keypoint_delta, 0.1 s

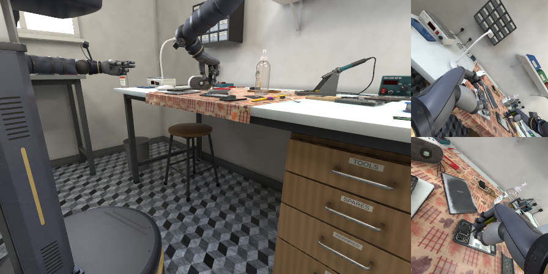R 18 35 961, 12 99 11, 77 -16 62, 4, tips 15 36 124, 25 57 126, 6 54 126, -10 42 60, -22 40 55. L -382 -48 1110, 97 0 -24, -24 0 -97, 35, tips 15 -22 124, 24 -72 125, 6 -72 125, -10 -40 66, -22 -39 59. Base. Camera 856, 0 29 96, 100 0 0

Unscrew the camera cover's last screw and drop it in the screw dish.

R502500497500500505490501503t500501500i499497499m500499499r500499502l500499502 L500500500501500504499500496t500500500i500500500m500500500r500500500l500500499 B500500500
